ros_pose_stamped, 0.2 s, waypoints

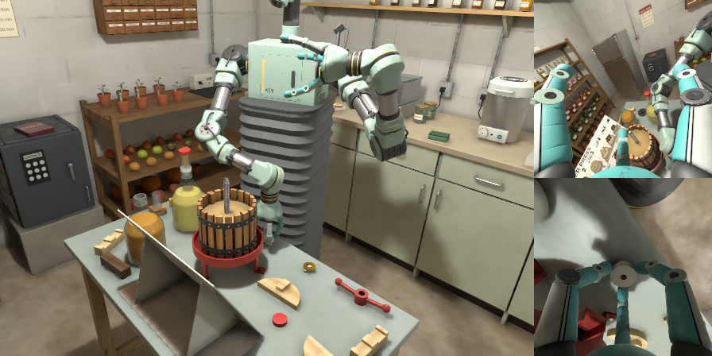R 399 100 32, 0 0 -100, 3 100 0, 39, tips 0 -27 147, 24 14 147, -24 14 147. L 446 179 637, 4 -100 -7, -99 -5 10, 142, tips 0 82 147, 71 -41 147, -71 -41 147. Base. Camera 1430 562 806, -82 -37 -43, -42 91 2
right_pose: {position: {x: 0.3991, y: 0.0999, z: 0.0317}, orientation: {x: 0.015, y: 1.000, z: 0.000, w: 0.001}}
right_gripper: {position: 0.0390}
right_thumb: {thumb_x: 0.0000, thumb_y: -0.0270, thumb_z: 0.1466}
right_index: {index_x: 0.0240, index_y: 0.0137, index_z: 0.1468}
right_middle: {middle_x: -0.0244, middle_y: 0.0136, middle_z: 0.1466}
left_pose: {position: {x: 0.4460, y: 0.1788, z: 0.6368}, orientation: {x: 0.552, y: -0.479, z: 0.469, w: 0.495}}
left_gripper: {position: 0.1421}
left_thumb: {thumb_x: 0.0000, thumb_y: 0.0820, thumb_z: 0.1466}
left_index: {index_x: 0.0711, index_y: -0.0410, index_z: 0.1465}
left_middle: {middle_x: -0.0711, middle_y: -0.0410, middle_z: 0.1465}
base: {forward: 0.0000, left: 0.0000, turn_left: 0.000}

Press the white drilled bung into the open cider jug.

right_pose: {position: {x: 0.3992, y: 0.0998, z: 0.0317}, orientation: {x: 0.016, y: 1.000, z: 0.000, w: 0.001}}
right_gripper: {position: 0.0195}
right_thumb: {thumb_x: 0.0000, thumb_y: -0.0212, thumb_z: 0.1466}
right_index: {index_x: 0.0182, index_y: 0.0103, index_z: 0.1469}
right_middle: {middle_x: -0.0187, middle_y: 0.0112, middle_z: 0.1466}
left_pose: {position: {x: 0.4462, y: 0.1789, z: 0.6367}, orientation: {x: 0.553, y: -0.480, z: 0.469, w: 0.495}}
base: {forward: -0.0001, left: 0.0000, turn_left: 0.000}
